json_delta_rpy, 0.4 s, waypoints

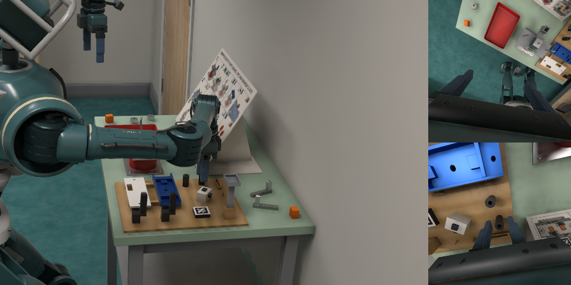R 536 -48 32, -1 0 -100, 22 98 0, 34. L 325 280 311, -1 0 -100, -1 -100 0, 110. Base. Camera -293 -1592 930, 44 80 -41, 89 -46 7

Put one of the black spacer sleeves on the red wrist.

{"right": {"position": {"x": 0.3, "y": -0.3, "z": -3.1}, "rotation": {"roll": 0.0, "pitch": 0.0, "yaw": -0.5}, "grip": 0.00}, "left": {"position": {"x": 0.0, "y": 0.1, "z": 0.0}}, "base": {"forward": 0.0, "left": -0.1, "turn_left": 0.0}}
